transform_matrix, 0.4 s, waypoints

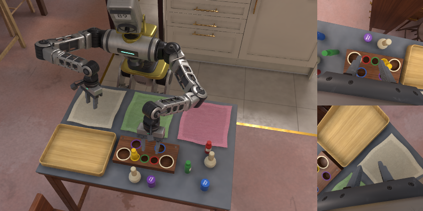R 411 -80 156, 21 -8 -97, -42 -91 -1, 46. L 569 286 158, 29 2 -96, 8 -100 0, 51. Base. Camera 1197 575 1300, -59 -23 -77, -32 95 -3
right matrix: 0.882 -0.420 0.215 0.411 -0.412 -0.907 -0.084 -0.080 0.230 -0.014 -0.973 0.156; gripper: 0.046
left matrix: 0.953 0.078 0.293 0.569 0.074 -0.997 0.023 0.286 0.294 0.000 -0.956 0.158; gripper: 0.051
base: 0.000 0.000 0.000

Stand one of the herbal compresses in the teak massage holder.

right matrix: 0.605 -0.791 0.091 0.371 -0.788 -0.611 -0.077 -0.151 0.116 -0.025 -0.993 0.139
left matrix: 0.944 0.076 0.321 0.607 0.072 -0.997 0.024 0.256 0.322 0.001 -0.947 0.145
